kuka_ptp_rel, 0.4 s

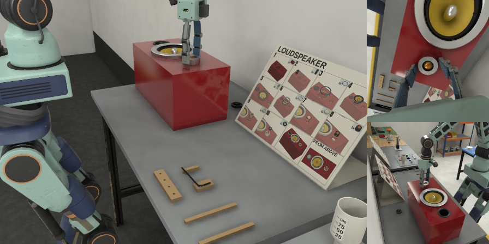R joints -16 29 -22 105 13 49 41, 508 -10 228, 0 0 -100, 80 60 0, 69. Torso joints 396. Base. Camera 16 -979 549, 38 80 -47, 90 -43 0

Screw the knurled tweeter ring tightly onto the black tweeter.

PTP_REL {A1 9.22, A2 -1.01, A3 11.66, A4 -0.23, A5 -7.29, A6 -0.41, A7 -44.17}
